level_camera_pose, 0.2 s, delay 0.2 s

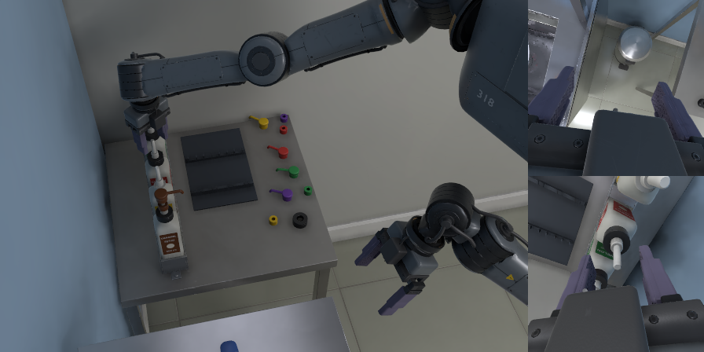R -263 1216 1081, 0 100 0, -67 0 -74, 54. L 202 1060 603, -47 87 -16, -31 0 95, 94. Base. Camera 2243, 0 78 62, 100 0 0
R434804520500600500433500426054 L551765401453587484469500595094 B500500500

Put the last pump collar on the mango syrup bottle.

R435802519500600500433500425054
